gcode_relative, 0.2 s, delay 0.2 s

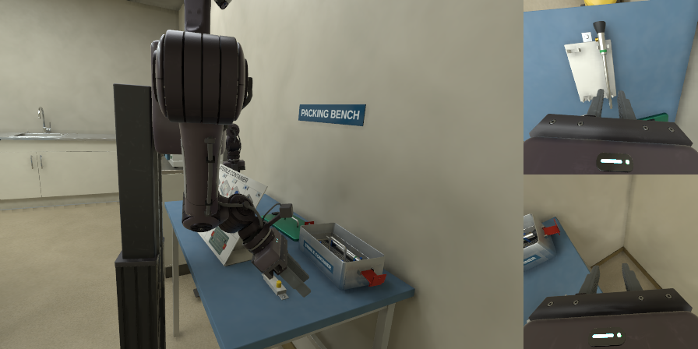R 289 -356 159, 70 -21 -68, -28 -96 0, 41. L 233 589 131, 11 3 -99, 99 5 12, 25. Base. Camera 84 -856 506, 19 96 -22, 98 -18 6

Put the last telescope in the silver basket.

T1 G91 G1 X0.3 Y0.3 Z0.0
T2 G91 G1 X-1.1 Y10.2 Z-23.1 A-0.5 B-0.4 C3.0 S24.9
